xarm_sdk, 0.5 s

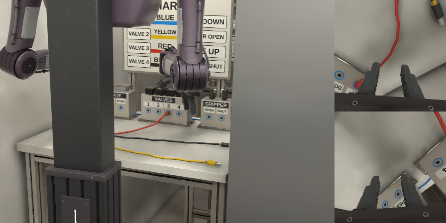R 468 -142 99, 41 -7 -91, 67 70 24, 34. L 470 233 96, 27 15 -95, -56 83 -3, 34. Base. Camera -1107 -499 478, 94 26 -24, 27 -96 1
right.set_servo_cartesian([467.6, -141.7, 98.6, 165.1, 19.4, 131.0])
right.set_gripper_position(260)
left.set_servo_cartesian([469.7, 233.2, 95.6, -178.3, 17.9, -145.2])
left.set_gripper_position(260)
base.move(0.0, 0.0, 0.0)

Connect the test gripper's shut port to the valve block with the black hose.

right.set_servo_cartesian([425.8, -196.1, 85.0, 166.7, 15.5, 110.9])
right.set_gripper_position(291)
left.set_servo_cartesian([420.1, 232.7, 80.1, -179.6, 16.3, -125.3])
left.set_gripper_position(291)
